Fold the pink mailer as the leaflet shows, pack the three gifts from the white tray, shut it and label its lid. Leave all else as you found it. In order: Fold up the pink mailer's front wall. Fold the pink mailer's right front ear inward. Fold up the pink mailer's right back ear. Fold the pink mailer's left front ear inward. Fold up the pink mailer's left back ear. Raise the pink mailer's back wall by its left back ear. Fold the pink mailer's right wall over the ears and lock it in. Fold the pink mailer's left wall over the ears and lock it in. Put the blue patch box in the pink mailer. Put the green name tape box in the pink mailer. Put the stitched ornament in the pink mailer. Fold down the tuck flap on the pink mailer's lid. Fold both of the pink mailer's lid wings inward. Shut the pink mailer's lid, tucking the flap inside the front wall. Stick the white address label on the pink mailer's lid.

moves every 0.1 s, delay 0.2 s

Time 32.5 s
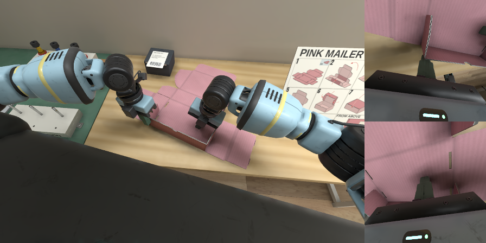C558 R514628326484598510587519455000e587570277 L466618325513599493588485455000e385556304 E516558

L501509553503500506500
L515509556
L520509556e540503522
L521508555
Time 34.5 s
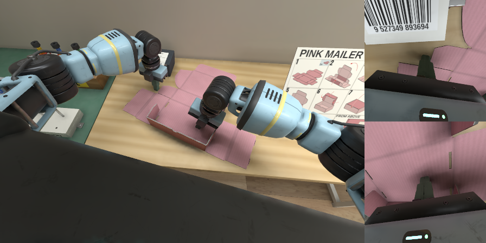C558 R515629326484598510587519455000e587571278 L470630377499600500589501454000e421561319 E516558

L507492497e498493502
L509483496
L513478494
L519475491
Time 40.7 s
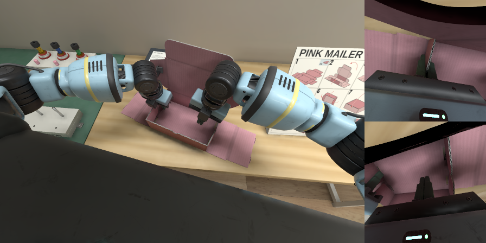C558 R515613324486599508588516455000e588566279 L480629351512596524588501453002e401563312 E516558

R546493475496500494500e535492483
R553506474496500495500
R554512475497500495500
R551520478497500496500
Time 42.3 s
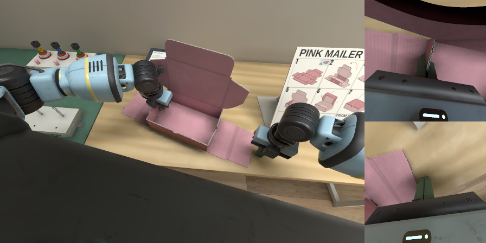C558 R567629298500600501589500454000e625564249 L480629351512596524588501453002e401563313 E516558

R489503514
R488504512
R491503509
R494501507
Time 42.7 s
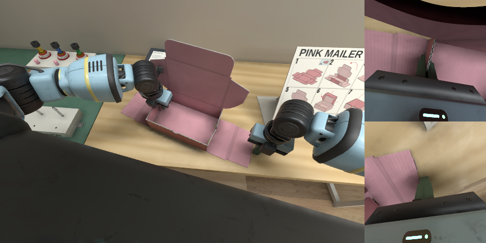C558 R564629301501600500590499457000e622565251 L480628351512596524588501453002e401563313 E516558

R494498507 L500515501
R494493506
R493487506
R491483506
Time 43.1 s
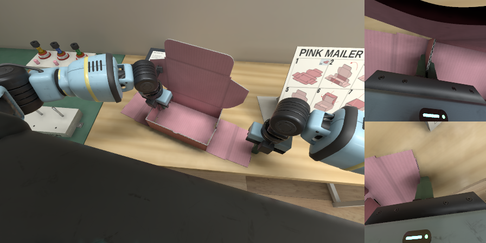C558 R563629301502600499590498457000e621565253 L479628351512596524589501454002e400562312 E516558

R488480507
R485479509502499503500 L500514500
R481482511504499508500e499494504 L500509499499501500500
R478489513506500513500e503498497 L501504499
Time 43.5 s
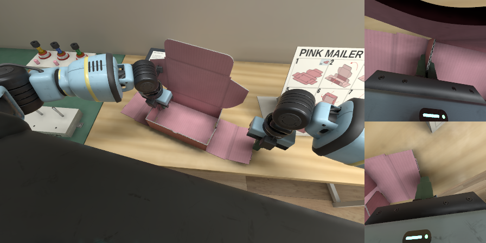C558 R562621302502600500590498457000e621563254 L479628351512596524589501454002e400562312 E516558

R480500511508500517500 L502501499496501502500
R484509508509500517500 L504498498492502503500
R493509504506500512500
L503500498
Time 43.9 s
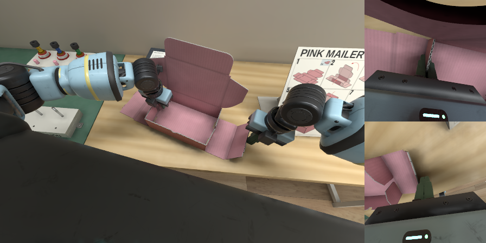C558 R555618305484598508589518458000e623562252 L479628351510597521589501454003e401562312 E516558

L502501498499501500500
hold
hold
R499501500500500500540
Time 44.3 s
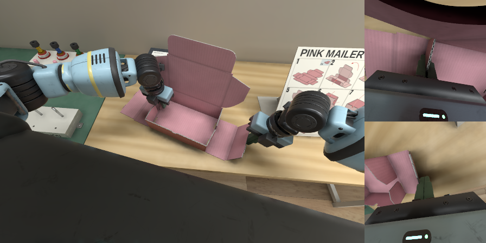C558 R554619306477597511587526459000e624564248 L479627351508598517589501454002e403561313 E516558

R499500500500500500540
R499500500500500500535
hold
hold
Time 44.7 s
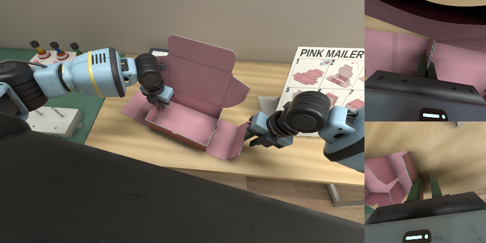C558 R554619306477597512587526459031e624564248 L479627351508598517589501454002e403561313 E516558

hold
R497500501
R491494504500500501500
R483486508501501502500
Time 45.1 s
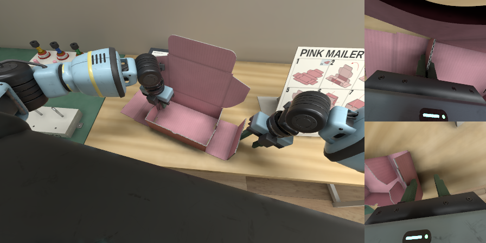C558 R554619306477597512587526459044e624564248 L479627351508598517589501454002e403561313 E516558

R475481512502501503500
R470480516502500505500
R466484519505501507500
R465491521509502508500
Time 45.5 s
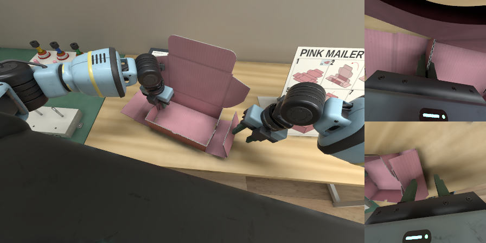C558 R546613309473595514586530459044e622564252 L479627351508598517589501453002e403561313 E516558

R468498520512503507500e488509509
R473502519515505505500
R479507518518508502500
R486513516520511499500
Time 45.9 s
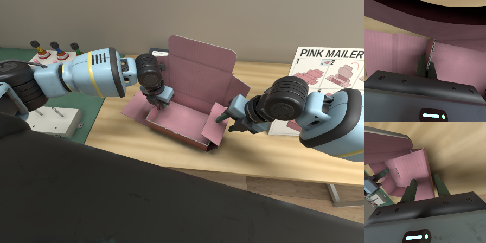C558 R532609318464589528581544461044e615566258 L480627351508598517588501453002e403561313 E516558

R495516513519512495500
R503519509516511492500
R504514506510507494500
hold
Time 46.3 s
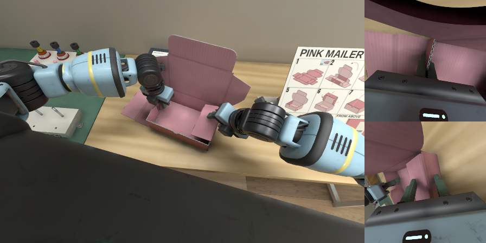C558 R527613324473579556577552463045e611574258 L479628351508598516589501454002e403561314 E516558

R501504502
R501504501500500499497
R501503501500500499509
hold
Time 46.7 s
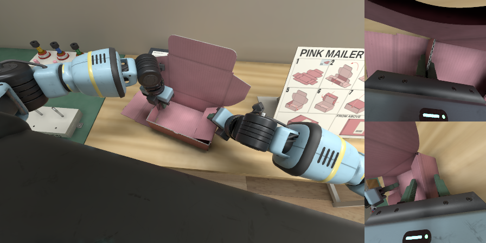C558 R528616325478576561577552463045e609578257 L479628351508598517589501454002e403561313 E516558

hold
R503506502499502491490
R506510503497504480490
R506512503494503475490e472491530
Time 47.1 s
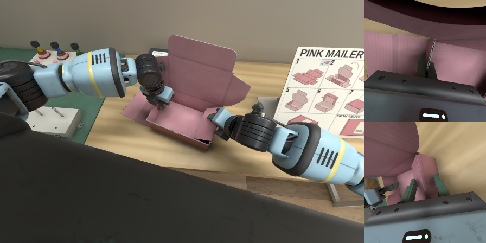C558 R528616325480576562578551463044e609578257 L480627351508598517588500453002e403561313 E516558

R506514502490502473490e469488531
R506513501489501475490e469490527
R506513501489500480490
R506512501493500488490
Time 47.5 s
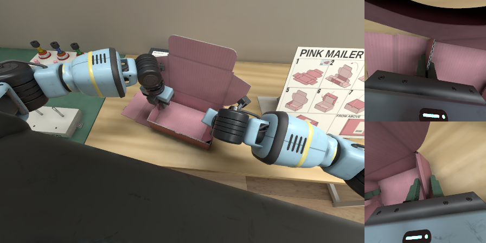C558 R530619326511583555589517457025e599575269 L480628351508598517589500454002e403562314 E516558

R505511502496500495490
R504511502498501498490
R503510502499501498491
R503510502499501498491
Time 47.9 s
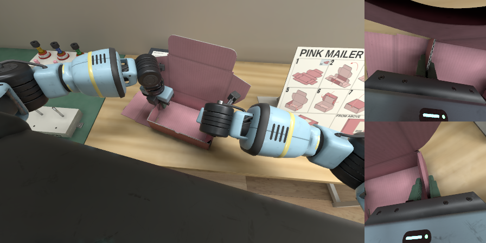C558 R530620326521585549590502457018e592572274 L479628351508598517589500454002e403561314 E516558

R502509503499501498492
R502509503499501499493
R501508503499501499493
R501508503499502499493 L501501500500501500500
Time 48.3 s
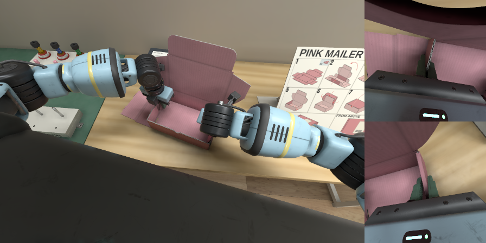C558 R531620326522584549591501457013e592573274 L479628351508598517589501454002e403562314 E516558

R501508503
R501508503499502498495
R501508503499502498495
R501508503500502499495
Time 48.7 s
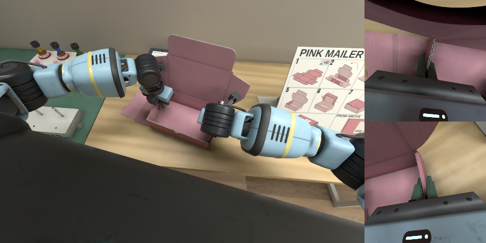C558 R531620326521585549591502458010e592573274 L479628351508598517589501454002e403561314 E516558

hold
hold
hold
hold
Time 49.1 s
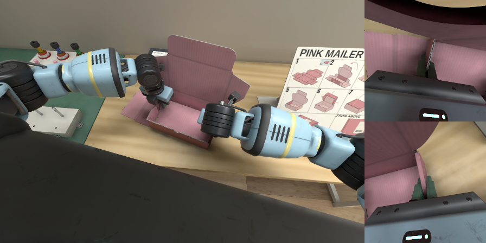C558 R531620326521585549591501459009e592573274 L479628351508598517589501454002e403561313 E516558

hold
hold
R501507503500503499500
hold
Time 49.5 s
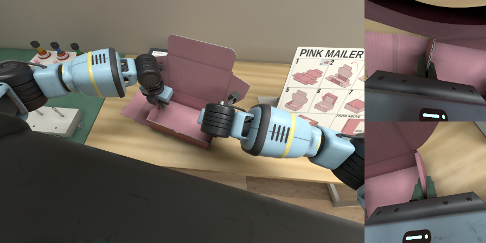C558 R531620326521585549591501459009e592573274 L479628351508598517589501454002e403561313 E516558

hold
R502514502500503499508
R503520502
R504524501499502499508
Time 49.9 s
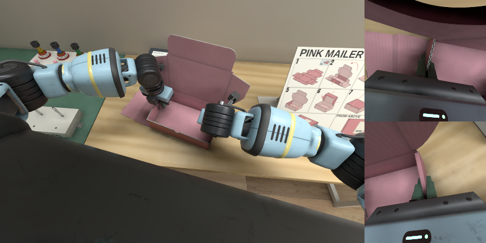C558 R531620326521585549591501459009e592573274 L479628351508598517589501454002e403561313 E516558

R503522500
R502520500
R502522500
R503521501
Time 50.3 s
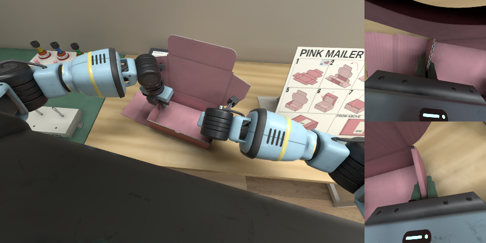C558 R531625326521585548591502458011e592575273 L479628351508598517589501454002e403562314 E516558

hold
hold
hold
hold
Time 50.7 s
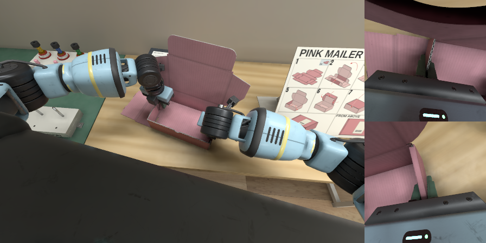C558 R531626326521586546590501457010e592576273 L479628351508598517589501454002e403562314 E516558

R503518502503501497500
Re497503499
hold
hold
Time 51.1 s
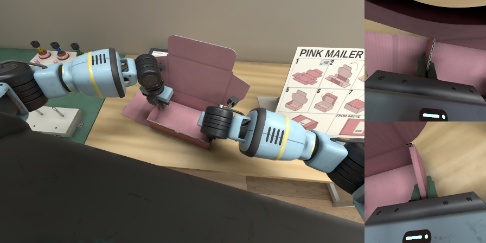C558 R531626326521586546590501457010e592576273 L479628351508598517589501454002e403562314 E516558

hold
hold
hold
hold
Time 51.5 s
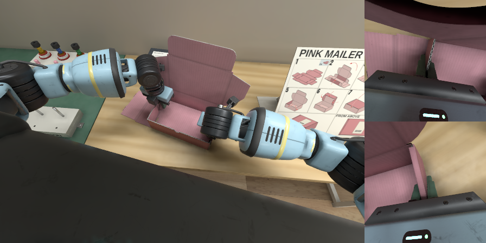C558 R531627326521586546590501457010e592575273 L479628351508598517589501454002e403562314 E516558

hold
hold
hold
hold
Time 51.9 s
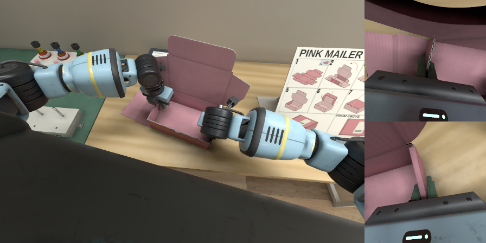C558 R531627326521586546590501457011e592575273 L479628351508598517589501454002e403562314 E516558

hold
hold
hold
hold
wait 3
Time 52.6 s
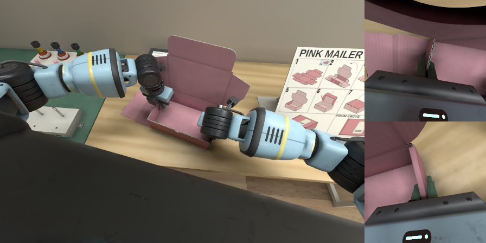C558 R531627326521586546590501457010e592575273 L479628351508598517589501454002e403562314 E516558

hold
L502501500500501500514
L502502501
hold
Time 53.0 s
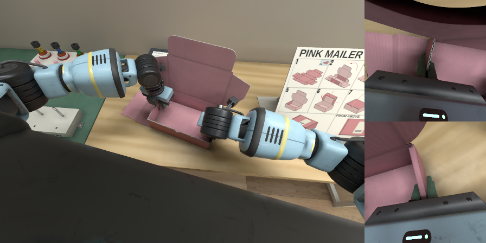C558 R531627326521586546590501457010e592575273 L479628351508598517589501454002e403562314 E516558

L499489502499500501500
L498473500498499501500e498485504
L498456498497498501500e497477505
L493449498495498502500e495475504
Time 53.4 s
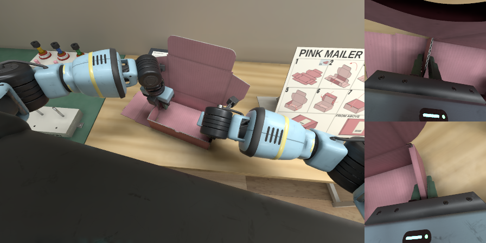C558 R531627326521586546590501457010e592575273 L480626351508598517588501453016e403561314 E516558

L474463504492498504500e487480499
L453487511490499505500e478488492
L442507517491500504500e474496487
L443519520493500503500e476501486
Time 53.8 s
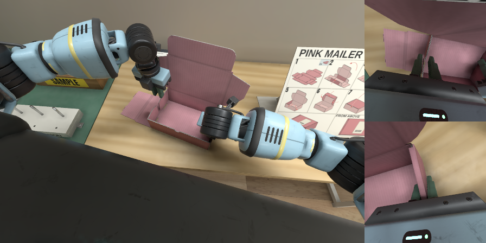C558 R531626326521586546590501457010e591575273 L475608350504599510590501456016e400551315 E516558

L446530521e480506486
L451534522e484508488
L458536520e489508491
L468536515
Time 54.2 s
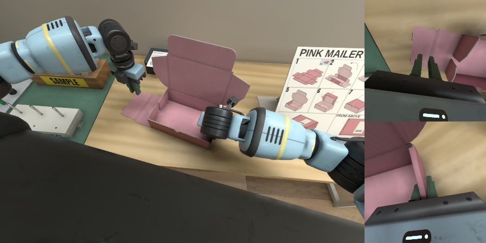C558 R531626326521586546590501456010e592575273 L451614357500600500590500456016e390551309 E516558

L482531510
L495525504
L501514501
hold
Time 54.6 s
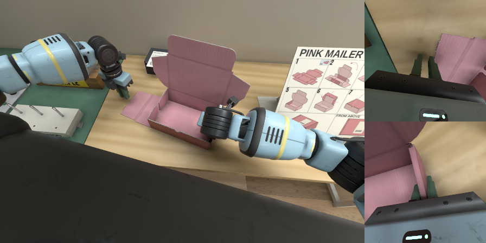C558 R531626326521586546590501456010e592575273 L436628363500600500590500456016e387555306 E516558

L501507501499500500500
hold
hold
L505504496500498500484
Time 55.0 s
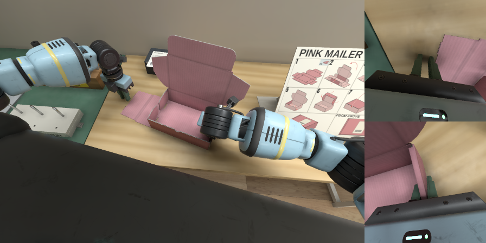C558 R531626326521586546590501456010e592575273 L436630363500600500590500456016e387556307 E516558

L509503490500496500500
L513503489
L513504492
L513503493
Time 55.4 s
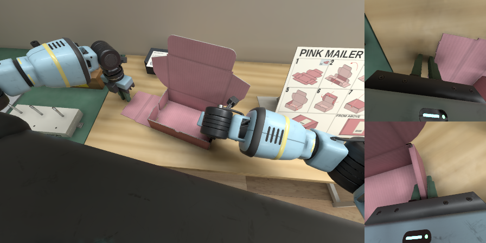C558 R531626326521586546590502457010e592575273 L438630361499600500591501459016e387556306 E516558

L512502494
L506498497
L506493497498500498500
L507488497
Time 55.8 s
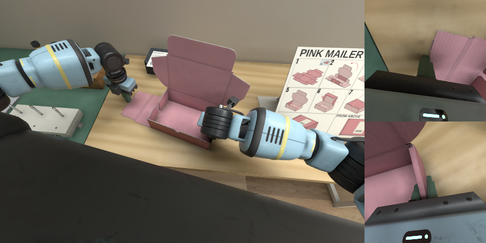C558 R531626326521586546590502457010e592575273 L440630360498600501592502460000e387557306 E516558

L509485496
L512482495
L515481494498501498500
L520484492496501493500
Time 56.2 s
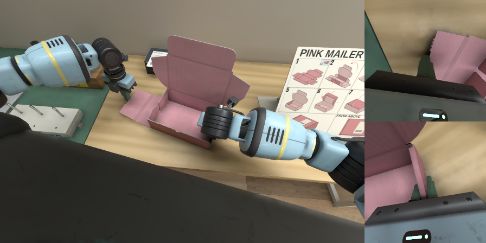C558 R531626326521586546590502457010e592575273 L441625359499600501592502461000e387555306 E516558

L524490490493501487500
L522502491492501483500
L517512493491501482500
L507509498494500488500
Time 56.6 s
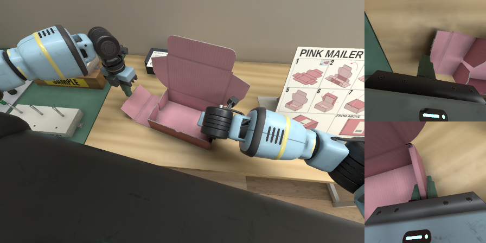C558 R531626326521586546590502457010e592575273 L446617358507600497592493460000e386553306 E516558

L503503501
Le500496501
L502501501500500500500
hold
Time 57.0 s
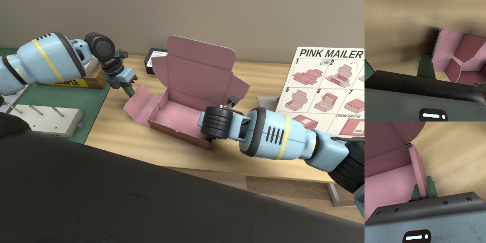C558 R531626326520586546590502457010e592575273 L450620355523597489589474461000e385556305 E516558

hold
L501502501500500500540
L501502501500500500540
L500502501499500500540
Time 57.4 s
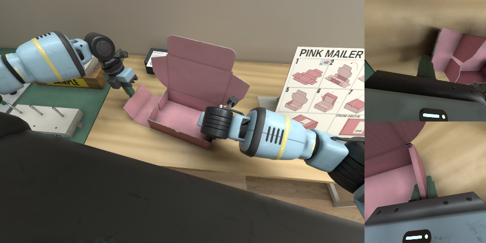C558 R531626326520586546590502457010e592575273 L450620355523597490589474461000e385555305 E516558

L501502501499500500531
hold
hold
L502500501
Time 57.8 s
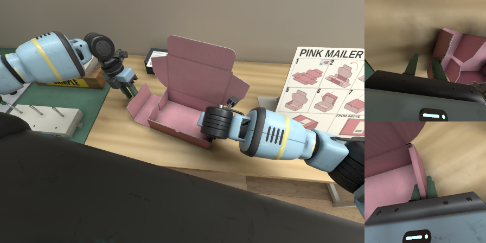C558 R531626326520586546590502457010e592575273 L450620355524597490589474462042e385555305 E516558

L507494497
L515486493499500499500
L524482489498500496500
L531481488498500494500
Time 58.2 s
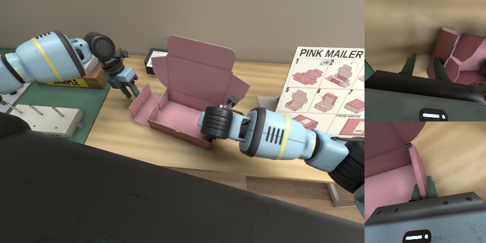C558 R531626326520586546590502457010e592575273 L451619355524597490589474462044e385555305 E516558

L535487487498499491500
L538493488499498488500
L537499491502497486500
L533503494505495485500
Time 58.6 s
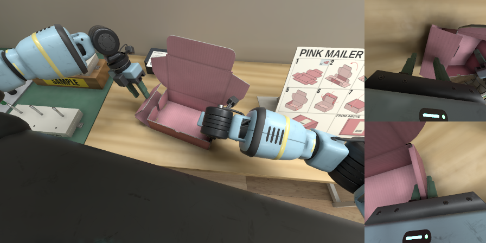C558 R531626326520586546590502457010e592575273 L463611349532594488586466463044e386554306 E516558

L526508498510492485500
L521512502513490486500e487508486
L513517507516489489500e487507486
L505518510516489493500
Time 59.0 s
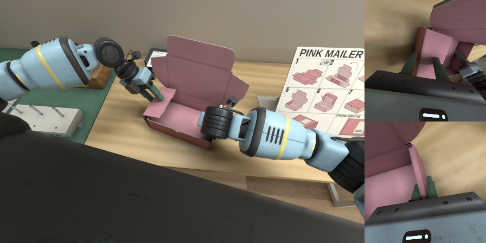C558 R531626326520586546590502457010e592575273 L477611346552586498580451466044e384559303 E516558

L501514507511493496500
hold
hold
hold
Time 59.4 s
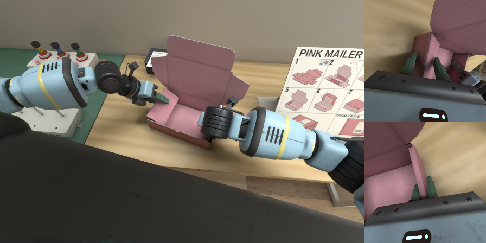C558 R531627326520586546590502457010e592575273 L481617348560577522579448466045e380562299 E516558

L498509506506497508490
L496514510513496516490
L497515510515497521490
L496515510514498525465
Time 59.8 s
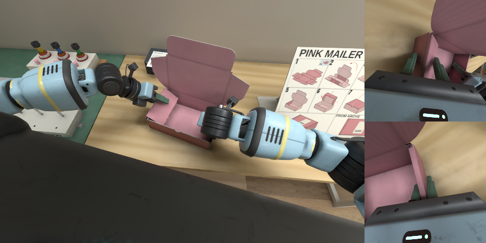C558 R531627326520586546590502457010e592575273 L480618348557578527581453465036e381562299 E516558

L495512509512498525500
L496512509509499521500
L497512508505499512500
hold
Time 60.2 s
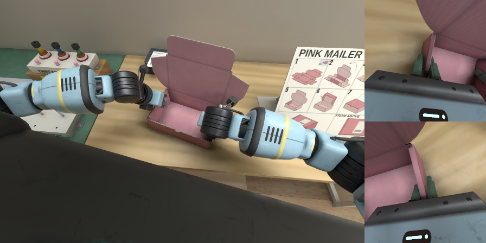C558 R531627326520586546590502457010e592575274 L480621350529585545591489461013e389566305 E516558

hold
hold
hold
L497518507499499500508
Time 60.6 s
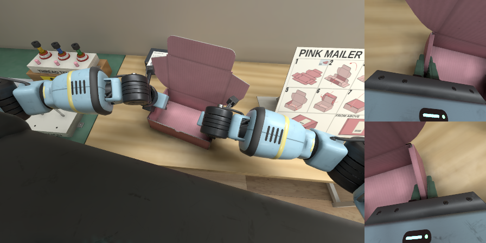C558 R531627326520586546590502457010e592575274 L479621351520585549592501461008e393566307 E516558

L496524507e501505499
L496529507
L495526506499499502508
L495522504
